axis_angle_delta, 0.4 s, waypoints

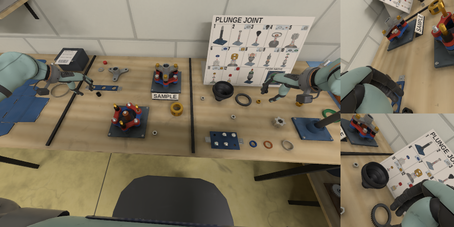R 460 -321 163, 0 0 -100, 94 34 0, 25, tips 13 21 105, 18 58 106, 4 58 105. L 503 395 94, -1 -1 -100, -70 71 0, 28, tips 12 -19 105, 17 -60 106, 3 -60 106. Base. Camera 138 5 542, 52 4 -86, 6 -100 -1

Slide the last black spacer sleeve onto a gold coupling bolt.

right position: 0.0 -0.1 0.0; rotation: 0.88 -0.47 -0.03 0.1; gripper: 2.6; thumb: 0.0 0.0 0.0; index: 0.0 0.0 0.0; middle: 0.0 0.0 0.0
left position: 5.0 -0.3 -5.1; rotation: 0.18 -0.09 -0.98 4.3; gripper: 2.8; thumb: 0.0 0.0 0.0; index: 0.0 0.0 0.0; middle: 0.0 -0.1 0.0
base: 0.0 0.0 0.0
